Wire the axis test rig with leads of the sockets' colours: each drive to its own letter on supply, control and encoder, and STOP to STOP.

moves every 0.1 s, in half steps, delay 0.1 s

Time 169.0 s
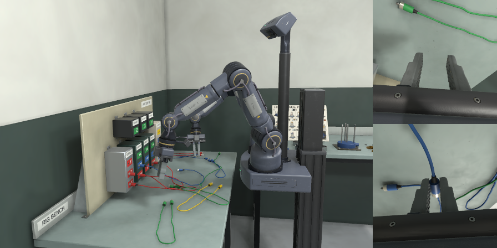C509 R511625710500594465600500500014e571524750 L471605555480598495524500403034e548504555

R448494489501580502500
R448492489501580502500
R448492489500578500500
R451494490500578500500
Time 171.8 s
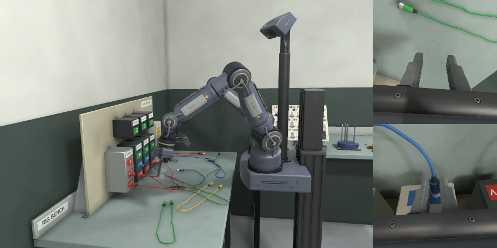C509 R460626709465594507481500402014e540520704 L471605555480598495524500403034e549504555

R476498505
R481498506
R483498505
R493498504
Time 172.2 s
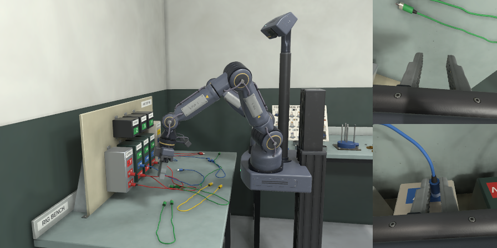C509 R460626709467594507480500402014e539521704 L471605555479598495524500403034e548504555

R501498502
R503498501
hold
hold
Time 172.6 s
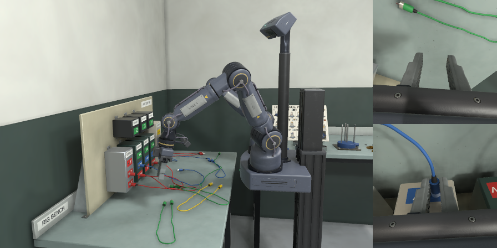C509 R460626709465593507481500402014e540520704 L471605555480598495524500403034e548504555

R501498502501500502521
hold
hold
hold
hold
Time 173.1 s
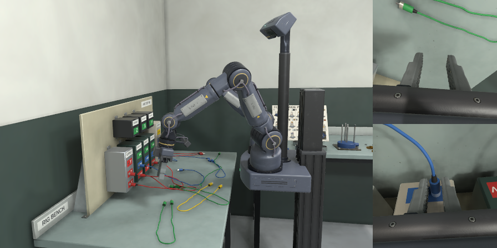C509 R459626710465593507481500402026e540520704 L471605555480598495524500403034e549504555

R504498499
R510482499
R522456495499498498500
R544438486499492498500
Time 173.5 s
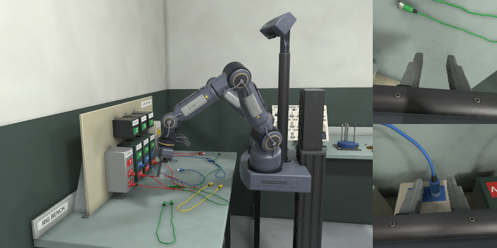C509 R461623709465593507481500402035e543516704 L471605555480598495524500403034e549504555

R570442470500486500500
R593462454500480500500
R602494445500476500500
R598522446500476500500
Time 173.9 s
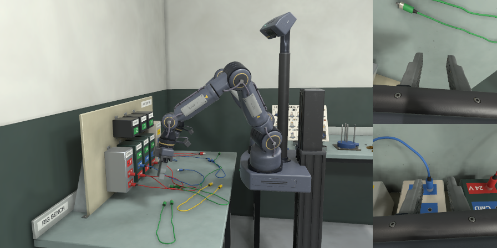C509 R476613702464593503492500400035e556504703 L471605555480598495524500403034e549504555

R588540452499476498500
R566550465499480498500
R540558479500488500500
R518548490500494500500
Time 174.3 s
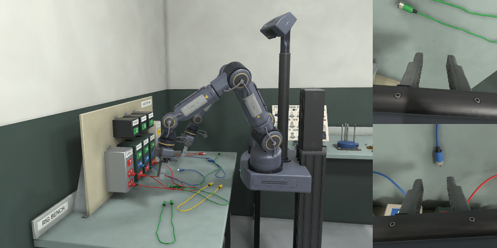C509 R493623692464593497508501400035e556503701 L471605555480598495524500403034e548504555

R506522498
hold
R503498501
hold
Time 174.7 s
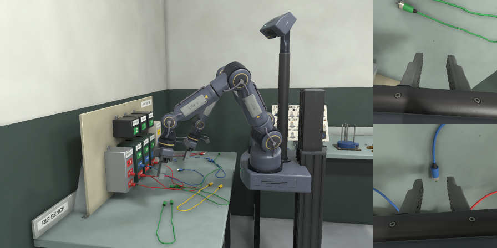C509 R494627692465593497510501401035e554505700 L471605555480598495524500403034e549504555

hold
hold
hold
hold
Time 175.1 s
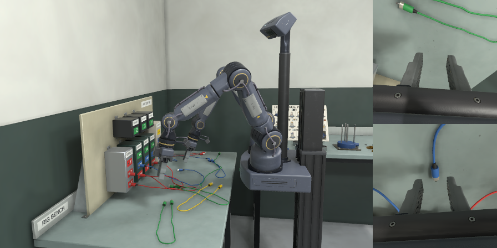C509 R494627692465593497510501400035e554505700 L471605555480598495524500403034e549504555

hold
hold
hold
hold
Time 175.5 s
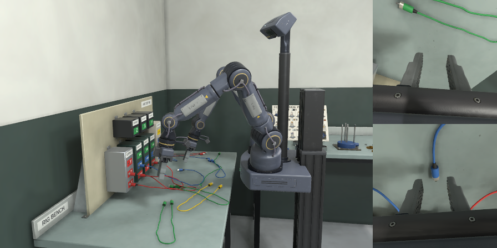C509 R494627692465593497510501400035e554505700 L471605555480598495524500403034e549504555

R494522500
R483542499
R481548500
R483544499
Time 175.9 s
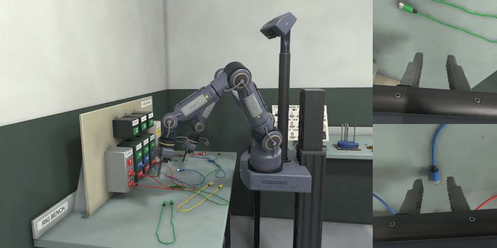C509 R491633691465594497510501401035e548510699 L471605555480598495524500403034e548504555

R487540500498500501500
R489532499
R494516500
hold
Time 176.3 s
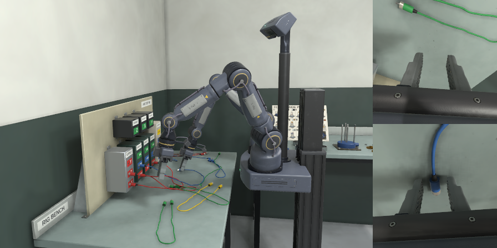C509 R488641691465593496510500401035e543515698 L471605555480598495524500403034e549504555

hold
R503500501500500500466
hold
hold
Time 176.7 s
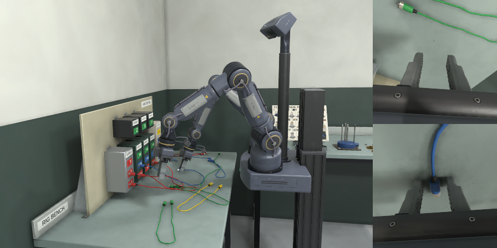C509 R488641691465593496510500401035e542516698 L471605555480598495524500403034e549504555

hold
hold
hold
hold
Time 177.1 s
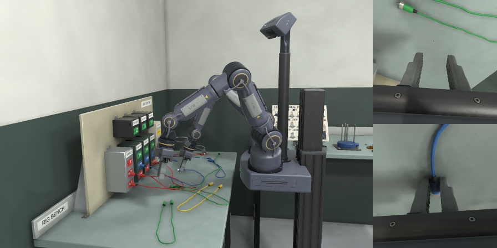C509 R488641691465593496510500400014e542516698 L471605555480598495524500403034e549504555

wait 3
R520470496
R535438498500504500500
R524408511501512502500
R501394529500520500500
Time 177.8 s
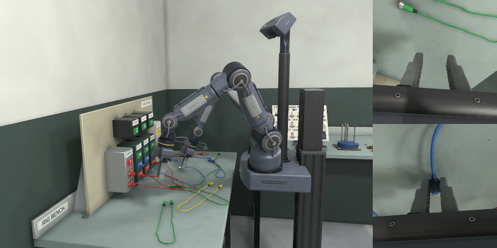C509 R491635691465593497509500400014e547510698 L471605555480598495524500403034e549504555

R465406551500526500500
R434424563500528500500
R421452556500524500500
R423474543500518500500
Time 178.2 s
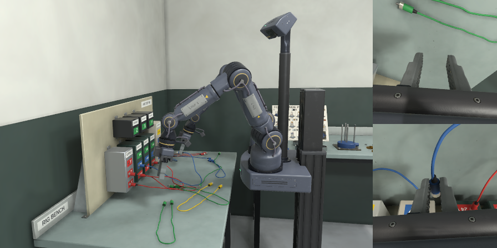C509 R485616700464593503491500400014e558502701 L471605555480598495524500403034e548504555

R428494531500512500500
R438506522501508502500
R463506509
hold
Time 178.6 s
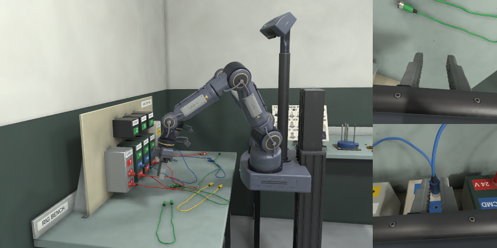C509 R469613707465594507481500402014e551508703 L471605555480598495524500403034e549504555

hold
hold
hold
hold
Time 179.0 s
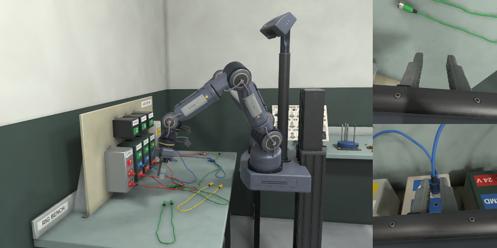C509 R467614707465593507481500402014e549509702 L471605555480598495524500403034e549504555

hold
hold
hold
hold
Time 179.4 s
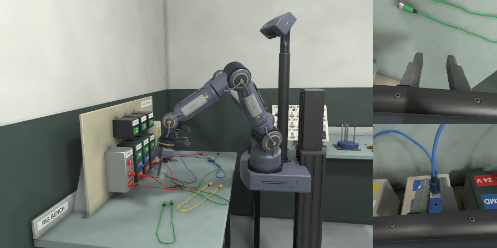C509 R467614707465593507481500402014e549509702 L471605555480598495524500403034e549504555

hold
R487498506
R472496511
R470496511
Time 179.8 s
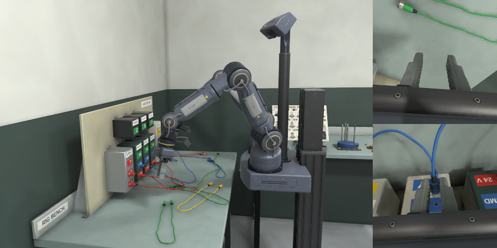C509 R465613708465593507481500402014e548511703 L471605555480598495524500403034e549504555

R479498507
R482498503
R481498506
R477498507
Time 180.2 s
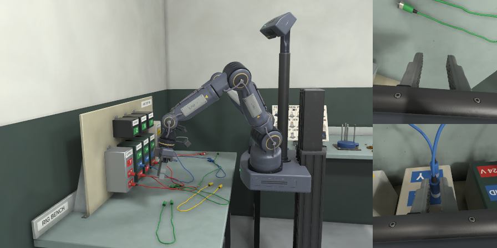C509 R461613709465594507481500402014e545514704 L471605555480598495524500403034e549504555

R475498508
R481498506
R483498505
R491498505
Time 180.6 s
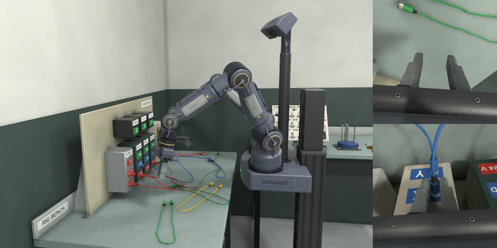C509 R460613709467594507481500402014e544515704 L471605555479598495524500403034e548504555

R501498502
R503498501
hold
hold
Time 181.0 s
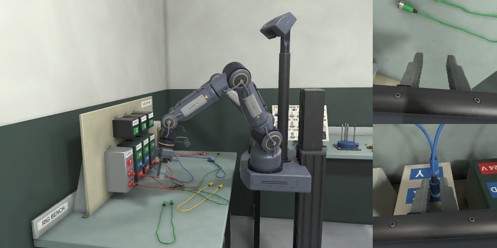C509 R459613709465594507481500402014e545514703 L471605555480598495524500403034e548504555

hold
hold
hold
hold
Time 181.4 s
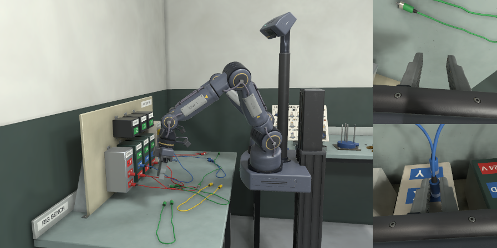C509 R459613709465593507481500402014e545514703 L471605555480598495524500403034e549504555

hold
hold
hold
hold
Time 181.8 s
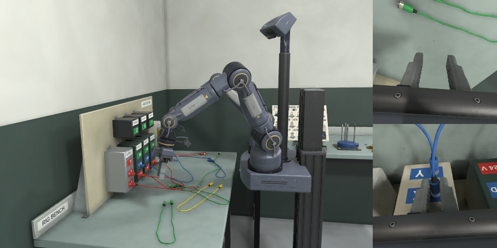C509 R460613709465593507481500402014e545514704 L471605555480598495524500403034e549504555

hold
hold
hold
hold
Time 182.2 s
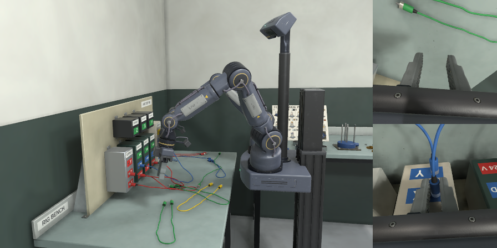C509 R460613709465593507481500402014e545514703 L471605555480598495524500403034e549504555

hold
hold
hold
hold
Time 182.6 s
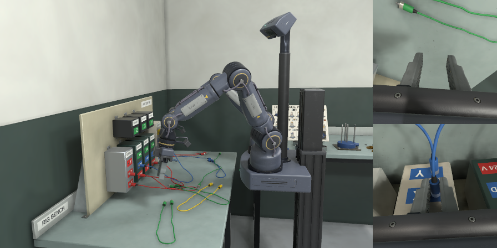C509 R460613709465593507481500402014e545514704 L471605555480598495524500403034e549504555

hold
hold
hold
hold
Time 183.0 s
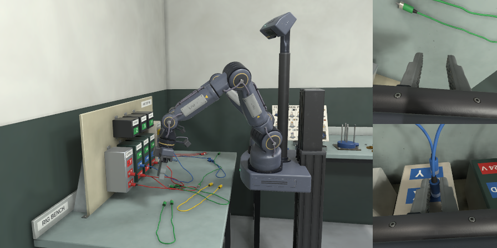C509 R460613709465593507481500402014e545514704 L471605555480598495524500403034e549504555

hold
hold
hold
hold
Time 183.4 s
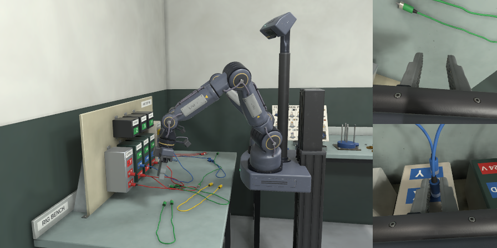C509 R460613709465593507481500402014e545514704 L471605555480598495524500403034e549504555

hold
hold
hold
hold
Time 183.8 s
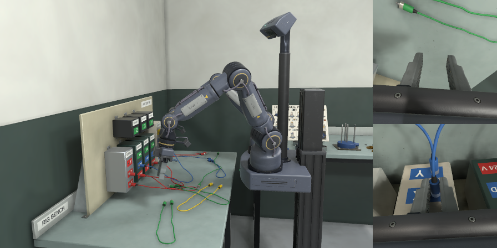C509 R460613709465593507481500402014e545514704 L471605555480598495524500403034e549504555

hold
hold
hold
hold
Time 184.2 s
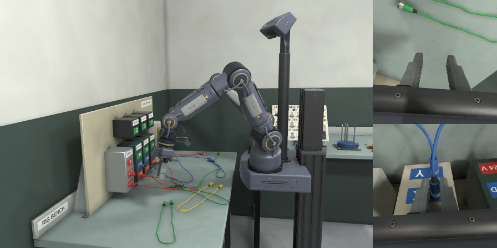C509 R460613709465593507481500402014e545514704 L471605555480598495524500403034e549504555

hold
hold
hold
hold
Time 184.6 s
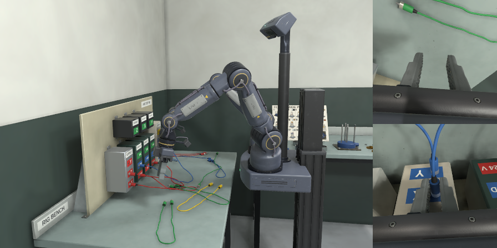C509 R460613709465593507481500402014e545514704 L471605555480598495524500403034e549504555

hold
hold
hold
hold
